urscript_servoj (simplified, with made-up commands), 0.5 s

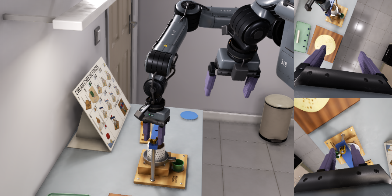R joints 94 17 -113 84 -69 7 -78, 519 -95 197, -1 0 -100, 82 -57 -1, 44. L joints 133 56 -101 125 -73 39 -107, 379 173 504, 1 -35 -94, -99 9 -4, 94. Torso joints 586. Base. Camera 729 1018 907, -14 -89 -44, -99 15 3
right: servoj([1.6490, 0.2984, -1.9763, 1.4683, -1.1981, 0.1216, -1.3586])
right: rq_move(135)
left: servoj([2.3126, 0.9771, -1.7669, 2.1857, -1.2783, 0.6794, -1.8625])
left: rq_move(0)
set_torso([0.586])
set_base([0.000, 0.000, 0.0000])

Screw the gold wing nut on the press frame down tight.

right: servoj([1.6248, 0.3076, -1.9359, 1.4607, -1.2292, 0.0971, -0.7229])
right: rq_move(240)
left: servoj([2.3199, 0.9759, -1.7754, 2.1856, -1.2730, 0.6812, -1.8613])
set_base([0.000, 0.000, -0.0002])
